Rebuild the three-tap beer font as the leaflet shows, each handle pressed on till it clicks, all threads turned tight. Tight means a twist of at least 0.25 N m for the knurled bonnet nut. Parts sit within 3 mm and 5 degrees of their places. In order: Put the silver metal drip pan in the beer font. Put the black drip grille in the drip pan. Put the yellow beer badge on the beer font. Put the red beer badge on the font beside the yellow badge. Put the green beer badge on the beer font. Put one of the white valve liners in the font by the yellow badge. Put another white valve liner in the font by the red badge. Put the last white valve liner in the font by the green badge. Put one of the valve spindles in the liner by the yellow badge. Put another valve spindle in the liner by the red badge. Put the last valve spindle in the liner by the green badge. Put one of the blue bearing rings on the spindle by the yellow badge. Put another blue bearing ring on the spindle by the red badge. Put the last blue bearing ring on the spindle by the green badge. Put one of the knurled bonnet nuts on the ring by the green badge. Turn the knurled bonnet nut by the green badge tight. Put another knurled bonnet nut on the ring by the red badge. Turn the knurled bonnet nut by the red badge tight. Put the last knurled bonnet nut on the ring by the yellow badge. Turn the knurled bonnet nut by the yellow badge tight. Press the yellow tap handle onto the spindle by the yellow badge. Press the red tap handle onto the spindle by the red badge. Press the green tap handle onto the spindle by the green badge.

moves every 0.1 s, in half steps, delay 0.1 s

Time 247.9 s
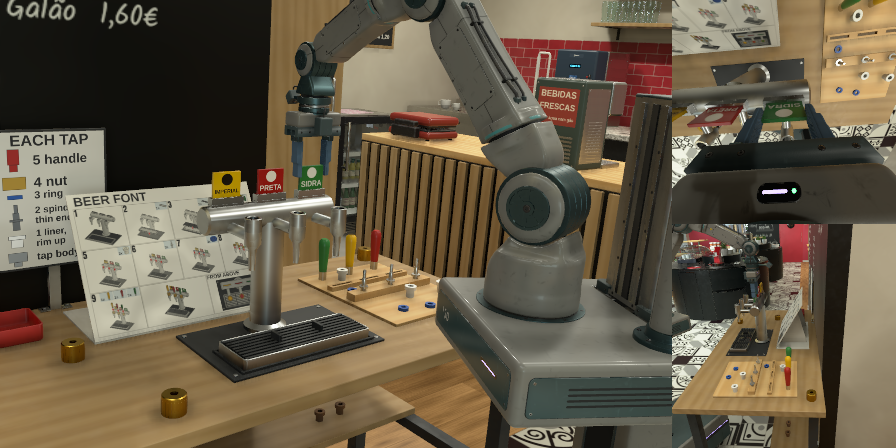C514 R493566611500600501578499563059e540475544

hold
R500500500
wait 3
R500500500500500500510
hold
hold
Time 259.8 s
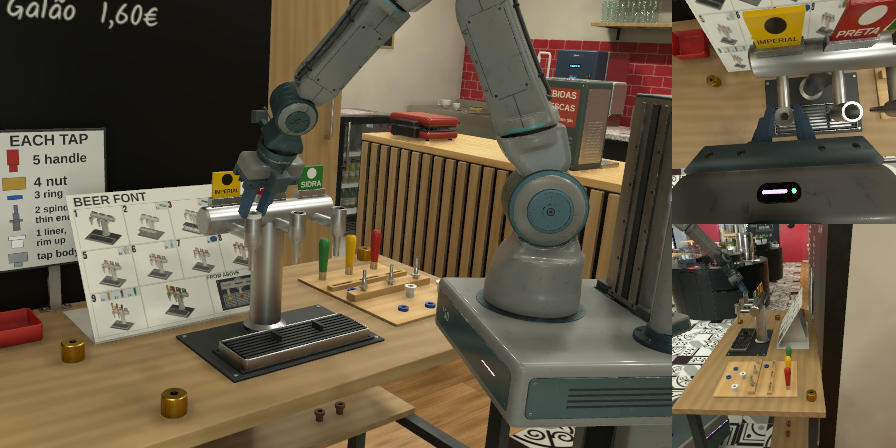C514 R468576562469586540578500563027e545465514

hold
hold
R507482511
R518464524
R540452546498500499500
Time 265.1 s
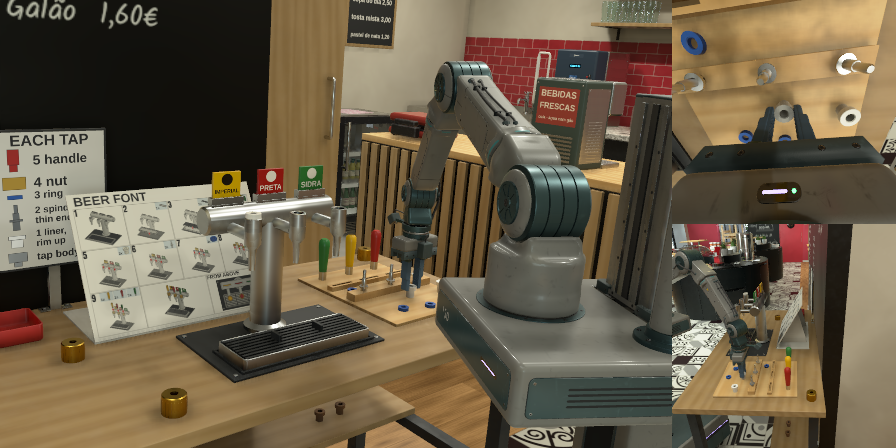C514 R556639652500600500578500563027e564515593

R483448482
R471424468
R465412457
R459408451
R456408447
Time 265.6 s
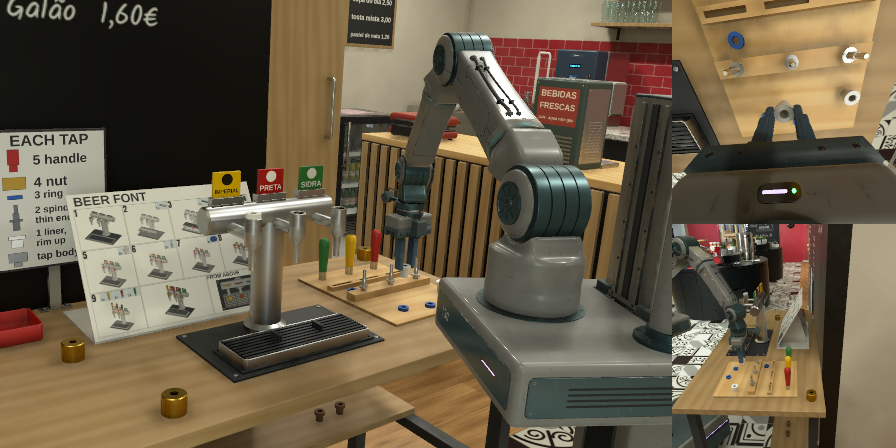C514 R550622645500600501578499563027e561502586

R454412448
R453414446
R453416444
R450416440
R448420441
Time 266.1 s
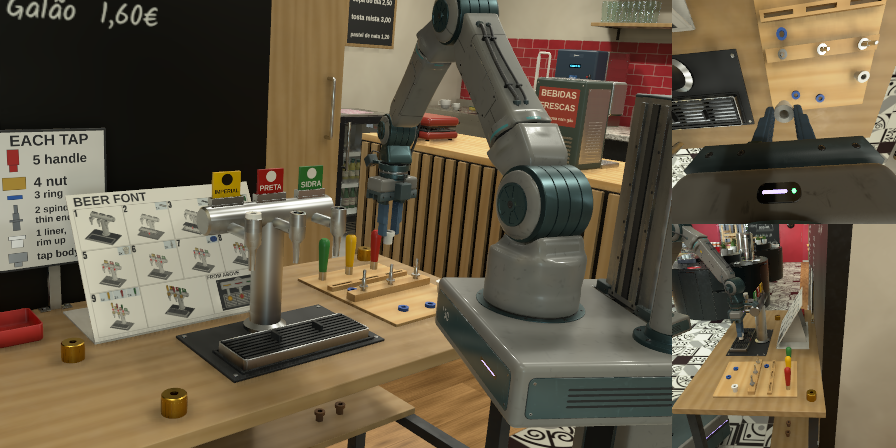C514 R537598630500600501578499563027e557484568

R448422439
R447424437
R445426436
R442428434
R440432433498498499500
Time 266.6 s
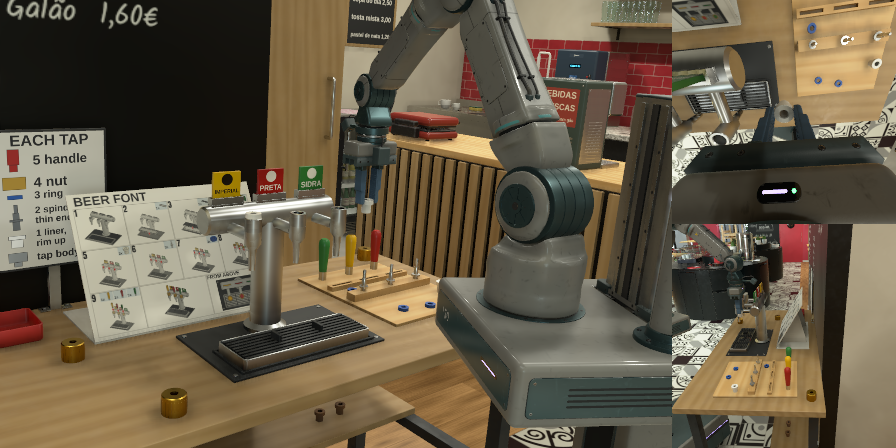C514 R522578614500600501578500563027e555471550

R439436429
R439440429
R436446425
R433454424
R431468421
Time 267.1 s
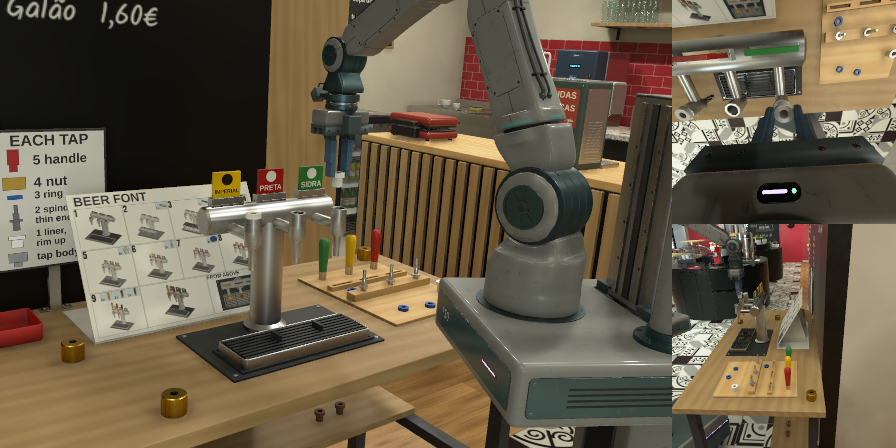C514 R505562595500600500578500563027e556465536

R431484421
R439518431e483504492
R453548446
R474556469
R488544486
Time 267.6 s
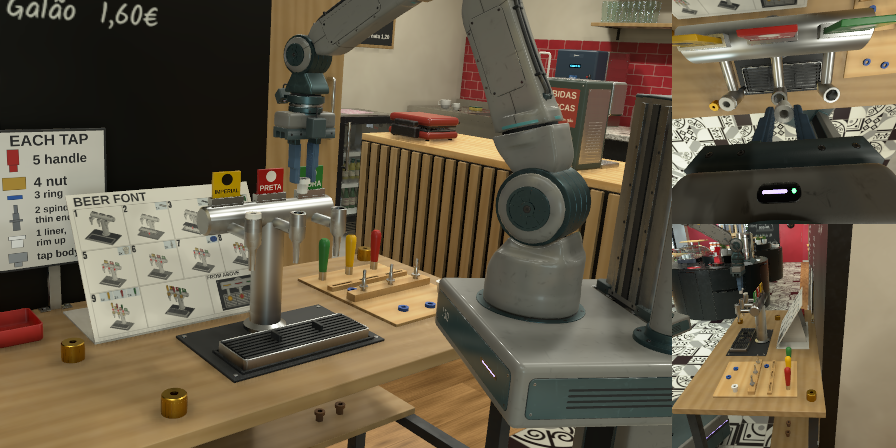C514 R489565577501600500577500563027e552465531

R497524497
R500508500
hold
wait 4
R500502500
R500508500
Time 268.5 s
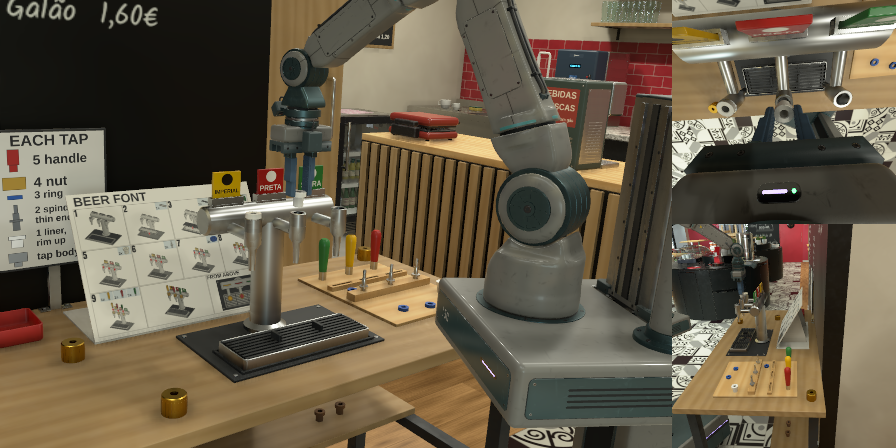C514 R488569576500600500577500563027e550466532

R502512500500502500500
R501512498
R500510498
R500510500
R500512500
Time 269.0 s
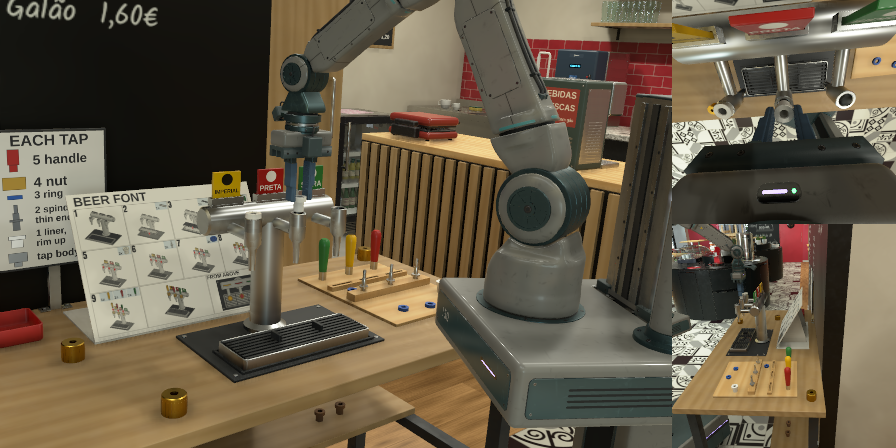C514 R489572576500600500578500563027e549467533

R502512500
R502512500
R500512500
R500512500
R500512500
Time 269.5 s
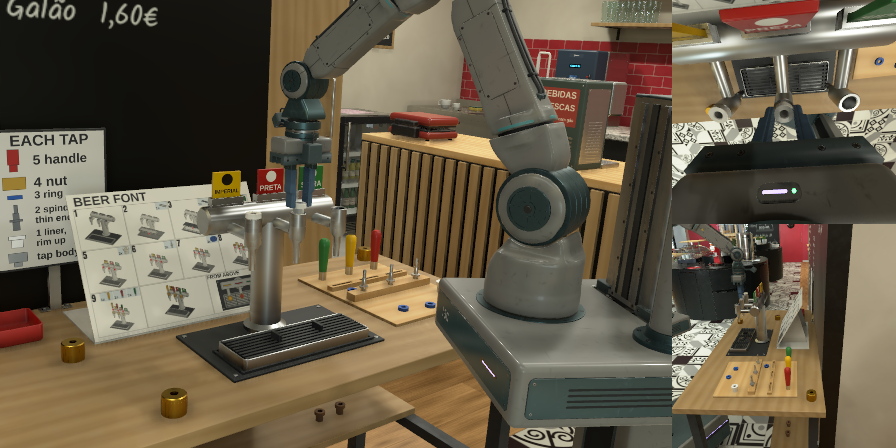C514 R489575576500600500578500563027e548468533

R500510500
R500508500
hold
hold
R500502500500500500511
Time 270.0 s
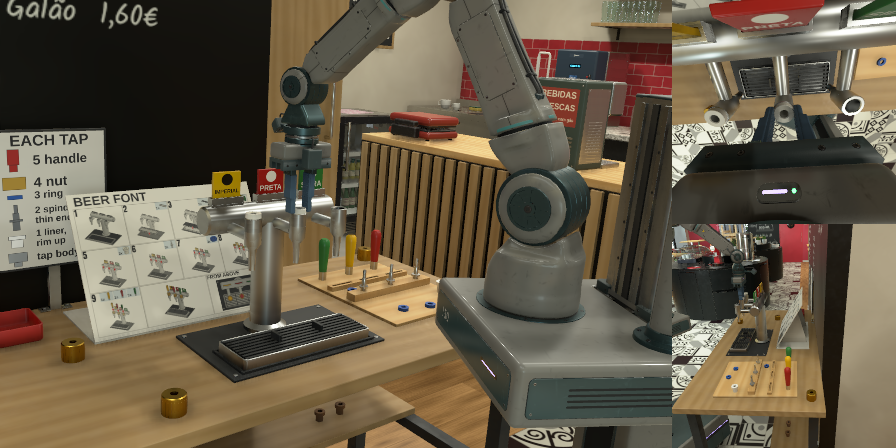C514 R489577576500600500578500563027e547468534

hold
hold
hold
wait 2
R503474503
R509448510
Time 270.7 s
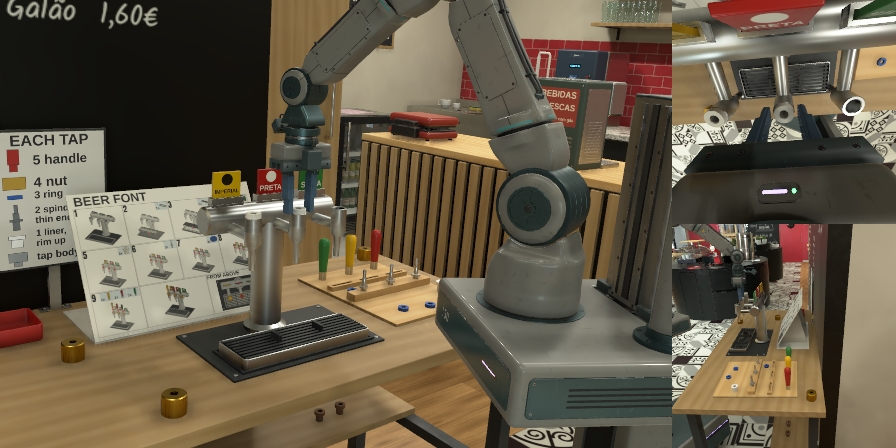C514 R489578576500600500578500563038e547468534

R533440531
R555452554500500500506
R569476571
R575500578
R575518578
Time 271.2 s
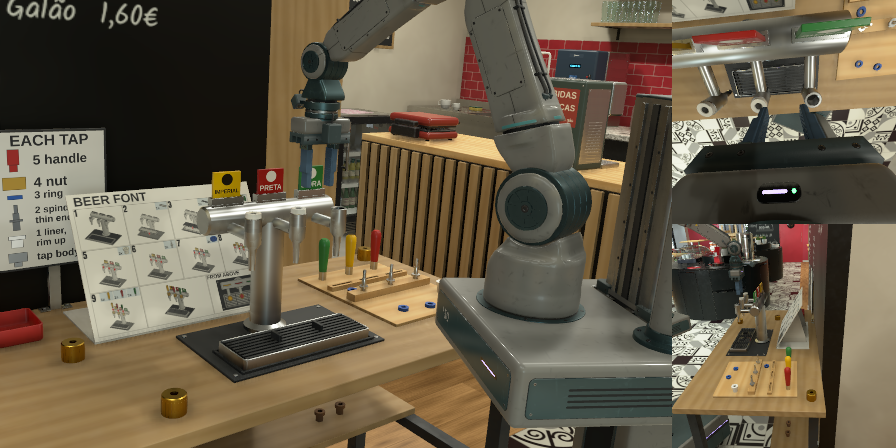C514 R499566586500600500578500563044e555465533

R575528578
R573534577
R572538575
R572540575
R572544573
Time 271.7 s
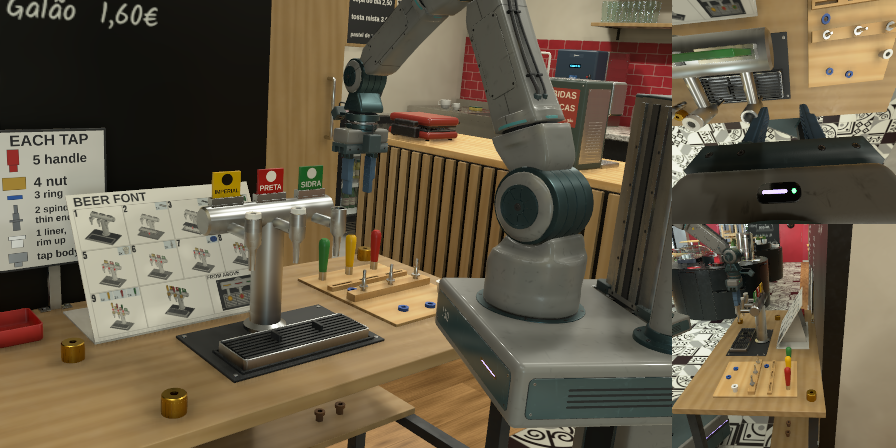C514 R520573607500600500578500563044e557468543

R571546571e515524558
R569548571
R569550571
R567552570502500501500
R567554568
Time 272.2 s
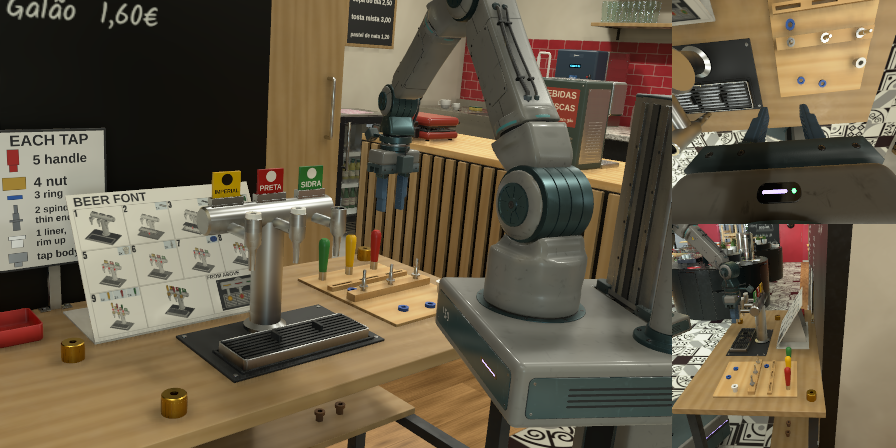C514 R539586626500600499578500563044e560475559

R567556570
R567558568
R564560566
R564562564
R564564564
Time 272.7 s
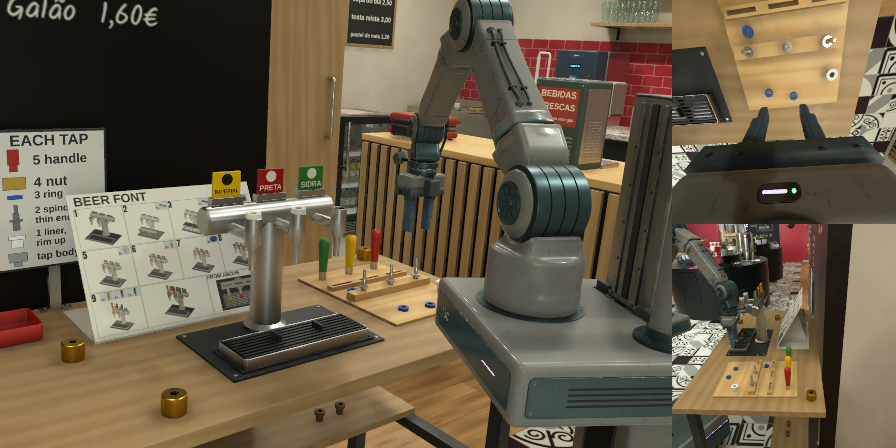C514 R557601644500600500578500563044e566488576

R561568563
R558572560
R551572553
R544570545
R530558528
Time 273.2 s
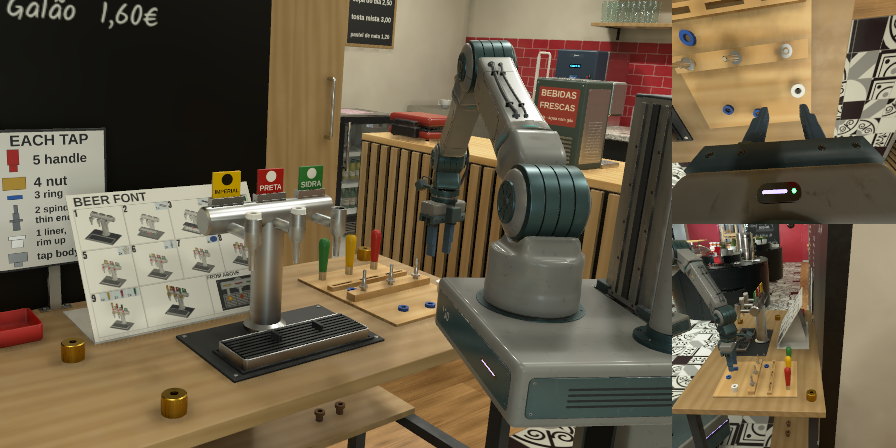C514 R573620660500600500578500563044e574507591

R514544515
R503522505
hold
hold
R500500500
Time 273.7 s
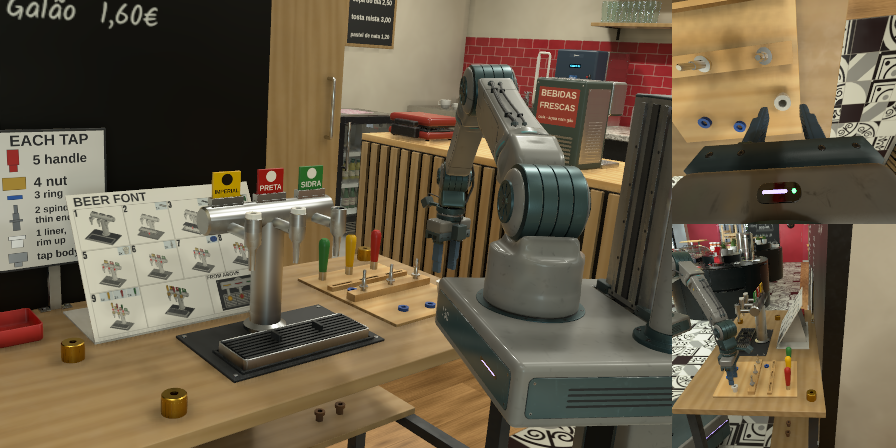C514 R578630664500600500578500563044e576516595

hold
hold
hold
R498520499500502500500
R498540499
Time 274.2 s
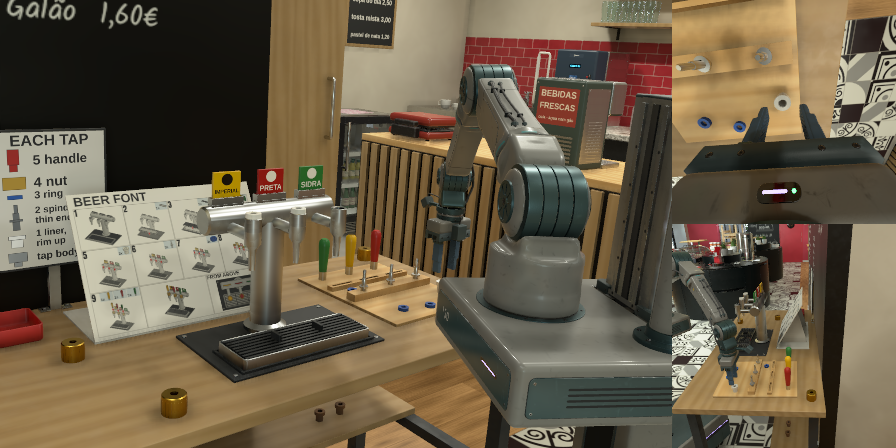C514 R578630664500600500578500563044e576516595

R498546499
R498536500
R500520498
R500506500
hold
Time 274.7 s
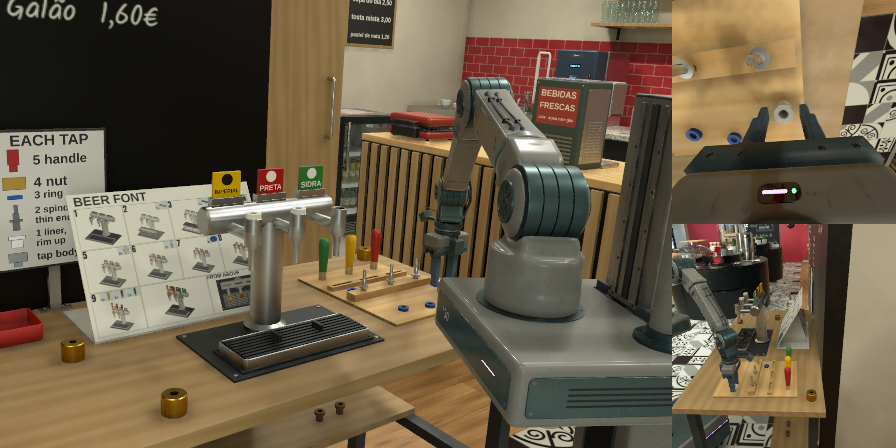C514 R577639664500600500578500562044e576522598

R500500500500500500460
R500500500500500500460
R500500500500500500465
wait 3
R494476491
R483452482
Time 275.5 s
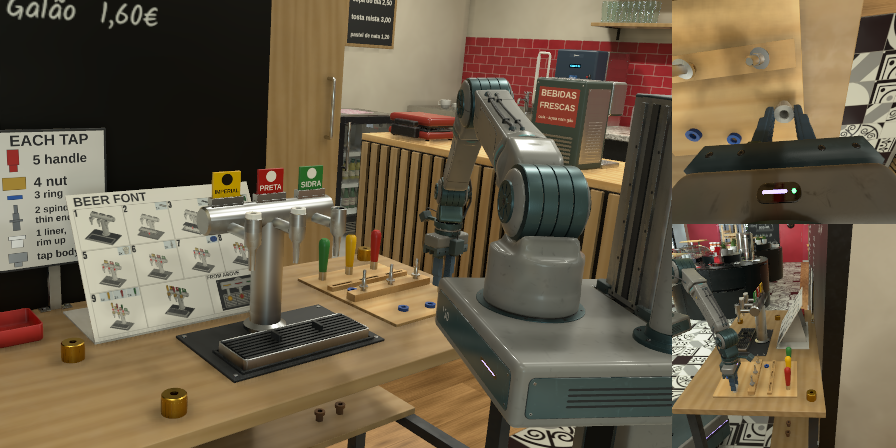C514 R577639664500600500578500562027e576522598

R466432465
R455424452
R447422443
R446424439
R445428438
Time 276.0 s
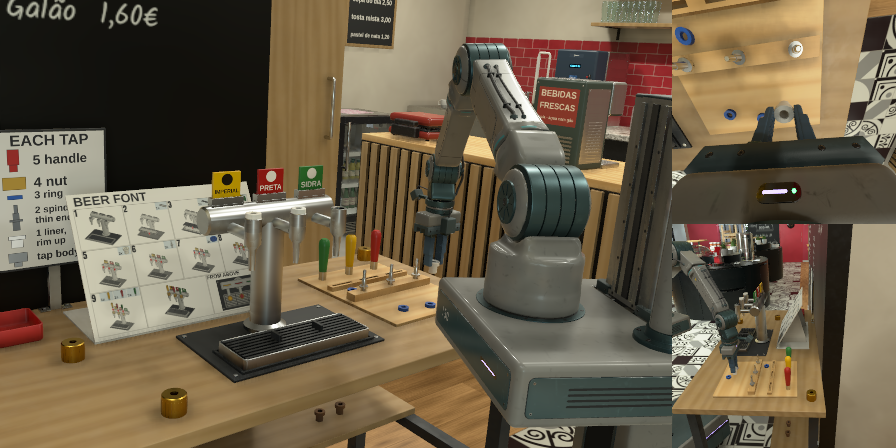C514 R568622654500600501578499562027e570504589

R443428438
R441430437
R441430437
R443432436
R443434436
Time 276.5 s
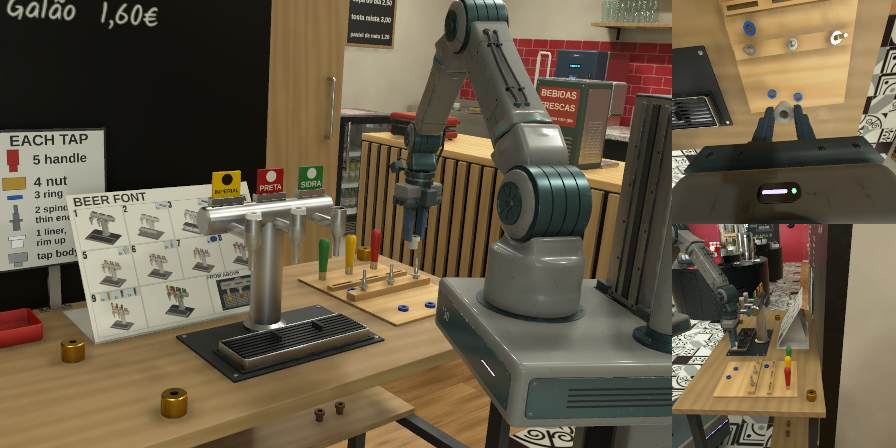C514 R552603638500600501578500562027e563485573

R440434435
R438434435
R438436433
R440440433
R438440433
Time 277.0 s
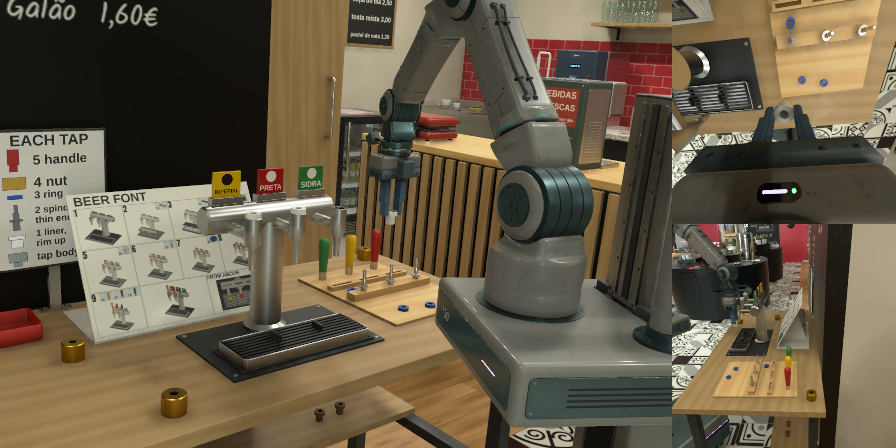C514 R536585620500600501579500562027e559473554

R437442431
R435444430
R435450430
R437462431
R443476436
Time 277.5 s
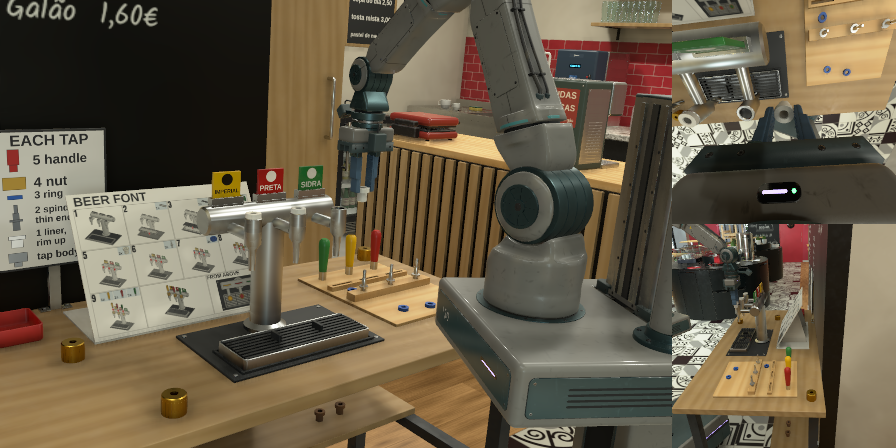C514 R518570602500600501579500562027e558465538

R455498453
R472516472
R489516488
hold
hold
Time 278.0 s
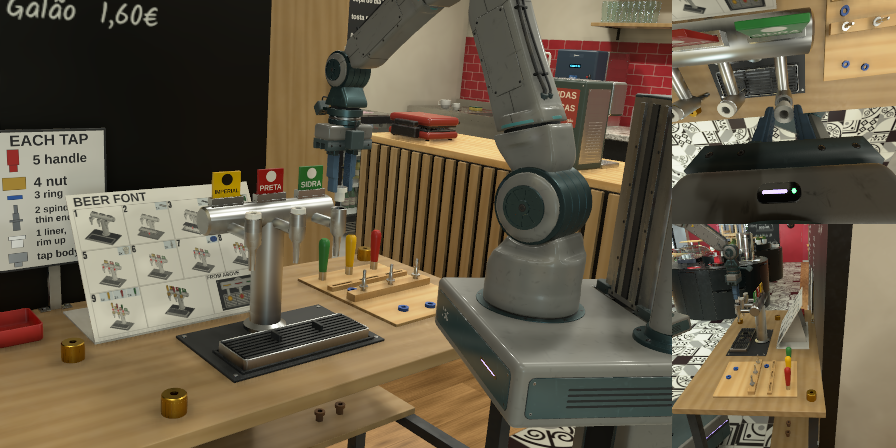C514 R508569592500600500579500562027e557464534

R500500500
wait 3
R500502500
R500508500
R500512500
R500512500
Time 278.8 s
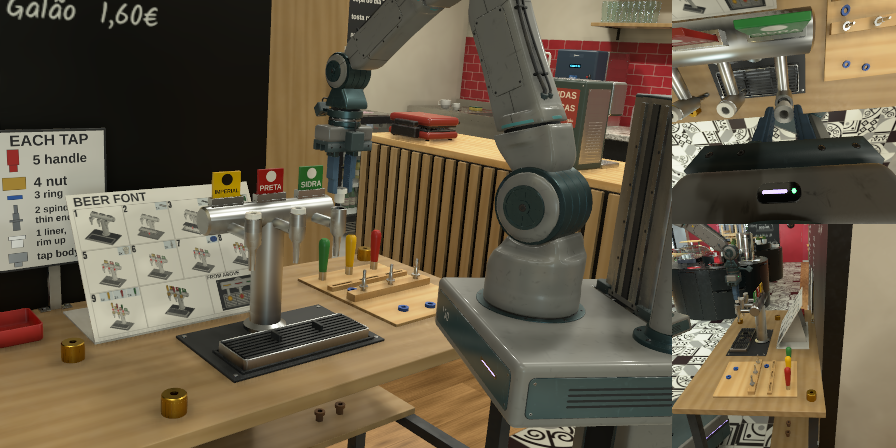C514 R508570592499600500579500562027e556465534

R500510500500498500500
R500510500
R502512500
R502512500
R502514500500500498500
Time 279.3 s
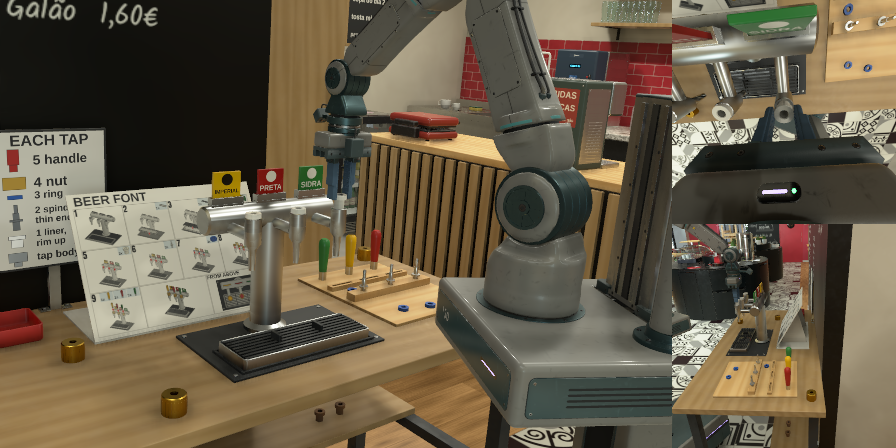C514 R508573591499600500578500563027e555465535

R500514500
R500512500
R500510500
R500510500
R500510500
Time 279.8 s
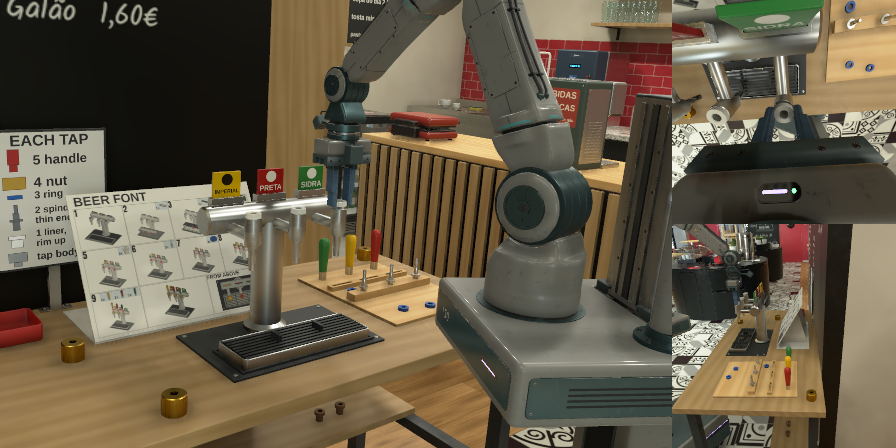C514 R508577591500600500578500563027e554466537

hold
hold
R500502500500500500511
hold
hold
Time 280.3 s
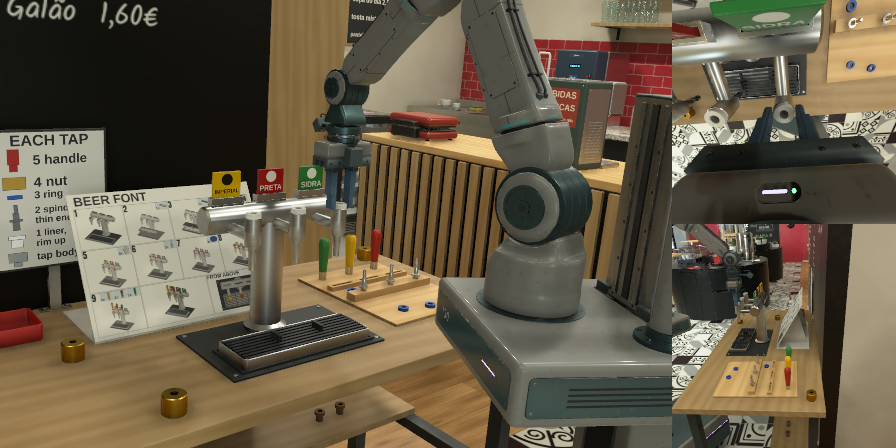C514 R508578591500600500578500563038e553466537

hold
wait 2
R501476504
R507454513
R525456541e522496507
R540478570500500500488e516506529
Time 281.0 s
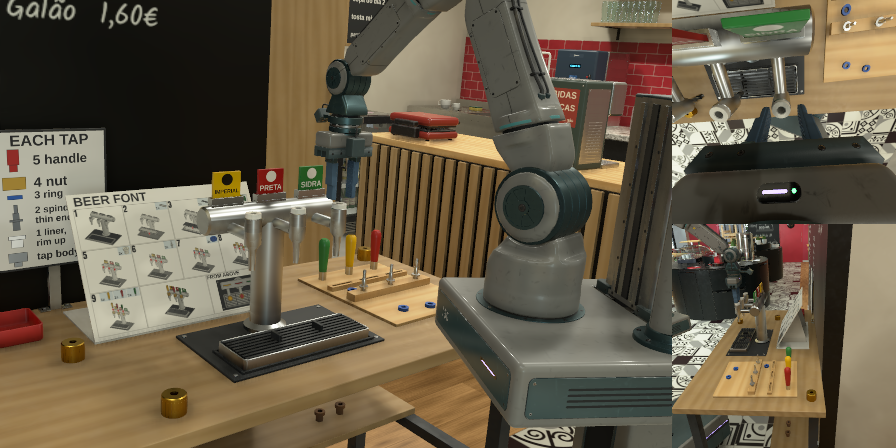C514 R510572593500600500578500563038e555465536

R547508587
R545534588
R540550585
R537558583
R532566579
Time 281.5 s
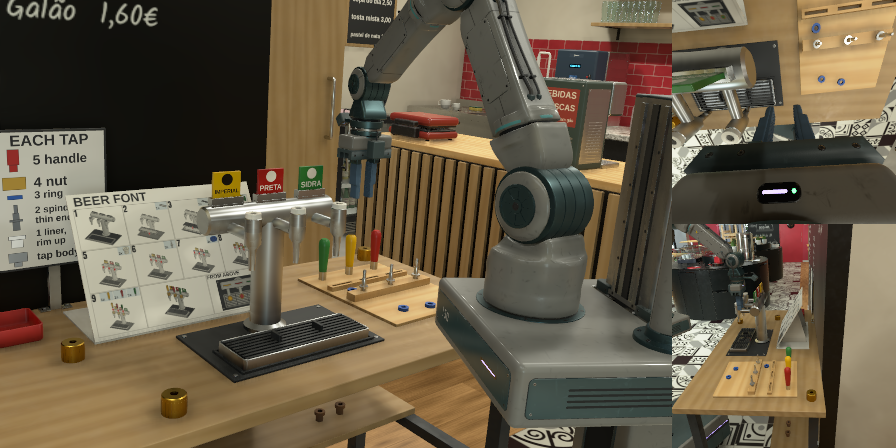C514 R521578616500600500578500563026e556471548

R527570576
R522576573
R517580568
R512584563
R504586559
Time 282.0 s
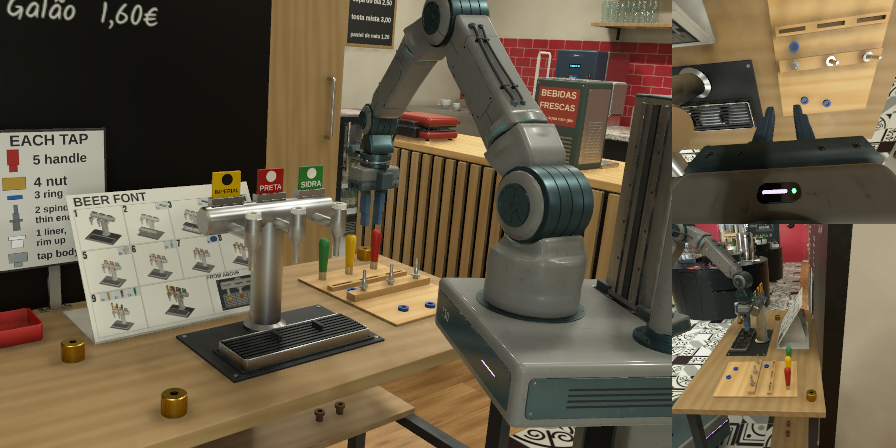C514 R528598635501600500578500563026e552485568

R498586550
R491580539
R490562527
R492542517500502502500
R496520507
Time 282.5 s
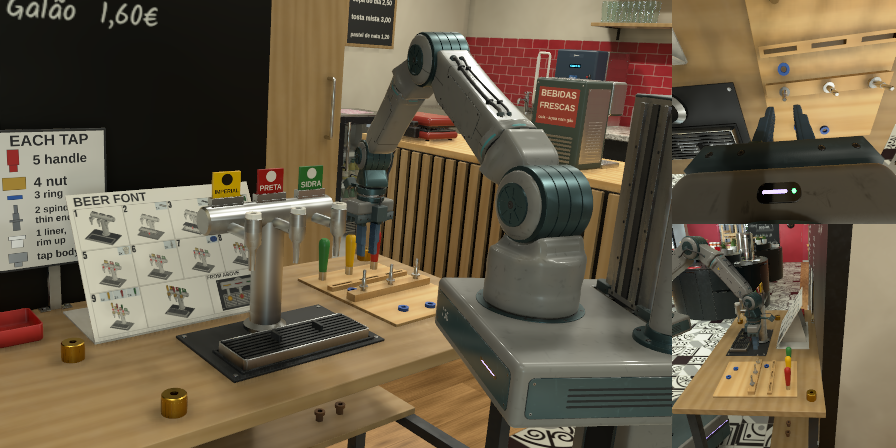C514 R527618646501600500578500563026e549503582

hold
hold
R500500498
hold
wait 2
R502524500
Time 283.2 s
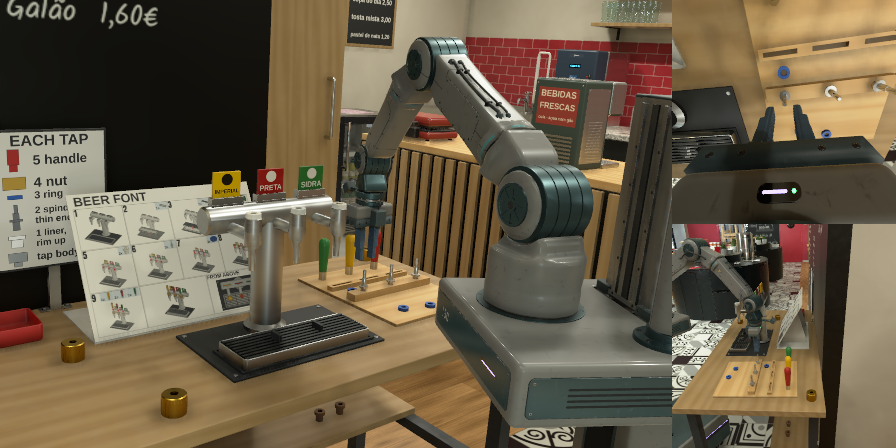C514 R527620647500600500578500562026e548505583

R502548500501498498500
R502558500
R502552500
R502548500
R500540500
